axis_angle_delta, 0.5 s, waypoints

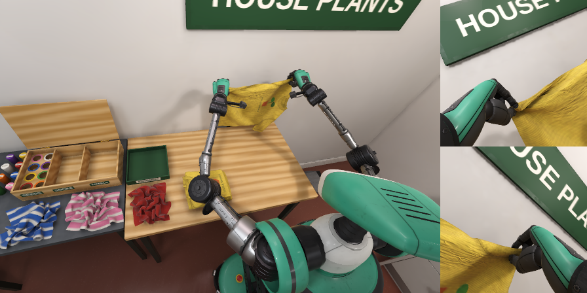R 786 -196 421, 75 -3 -67, 66 -3 75, 0, tips 12 41 122, 17 54 124, 7 45 63, -10 43 56, -22 41 51. L 788 142 391, 66 -37 -65, -66 12 -74, 0, tips 8 -45 122, 18 -45 122, 6 -45 63, -10 -43 56, -22 -42 51. Base. Camera -17 449 971, 60 -24 -76, -25 -96 10

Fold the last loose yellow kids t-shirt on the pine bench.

right position: -3.6 0.0 -2.9; rotation: 0.05 1.00 -0.02 2.6; thumb: 0.7 2.8 -1.4; index: 0.5 -2.8 -1.6; middle: 0.0 0.0 0.0; ring: 0.0 0.0 0.0; little: 0.0 0.0 0.0
left position: -3.7 -0.1 -2.9; rotation: 0.60 0.77 0.23 2.8; thumb: 1.1 -2.6 -1.4; index: 0.4 2.1 -1.4; middle: 0.0 0.0 0.1; ring: 0.0 0.0 0.0; little: 0.0 0.0 0.0
base: 0.0 0.0 0.0
